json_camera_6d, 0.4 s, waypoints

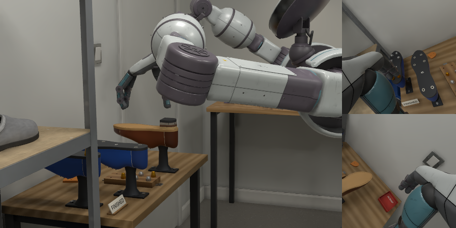R 7 -217 2229, 0 98 17, -100 0 0, 110, tips 22 -7 153, 30 123 155, 6 124 154. L -78 -35 1656, 1 99 17, 99 0 -10, 110, tips 22 7 153, 30 -123 155, 6 -124 154. Base. Camera 567, -1 -99 -17
{"right": {"position": [0.007, -0.217, 2.229], "rotation": [-0.004, 0.173, -0.985, -1.000, 0.002, 0.005], "gripper": 0.110, "thumb": [0.022, -0.007, 0.153], "index": [0.030, 0.123, 0.155], "middle": [0.006, 0.124, 0.154]}, "left": {"position": [-0.078, -0.035, 1.656], "rotation": [0.100, -0.172, 0.980, 0.995, 0.003, -0.101], "gripper": 0.110, "thumb": [0.022, 0.007, 0.153], "index": [0.030, -0.123, 0.155], "middle": [0.006, -0.124, 0.154]}, "base": [0.000, 0.000, 0.000]}

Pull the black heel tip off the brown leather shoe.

{"right": {"position": [0.019, -0.178, 2.216], "rotation": [0.288, 0.165, -0.943, -0.957, 0.051, -0.284], "gripper": 0.079, "thumb": [0.022, 0.009, 0.154], "index": [0.030, 0.106, 0.155], "middle": [0.006, 0.106, 0.154]}, "left": {"position": [-0.054, -0.036, 1.753], "rotation": [0.170, -0.170, 0.971, 0.985, 0.013, -0.170], "gripper": 0.079, "thumb": [0.022, -0.009, 0.154], "index": [0.030, -0.106, 0.155], "middle": [0.006, -0.106, 0.154]}, "base": [0.000, 0.000, 0.000]}
